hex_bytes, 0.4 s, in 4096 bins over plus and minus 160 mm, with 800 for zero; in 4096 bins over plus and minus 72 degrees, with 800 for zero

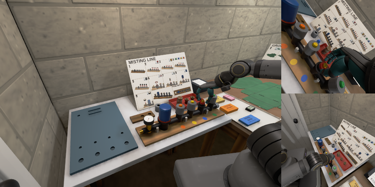R 305 357 543, 0 100 0, -61 0 79, 26, tips 13 20 104, 20 59 105, 5 59 105. Camera 1283, -1 50 87, 100 3 0

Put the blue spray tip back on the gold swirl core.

8608C474B7FF80081CA6A80080080080080C80180080F800
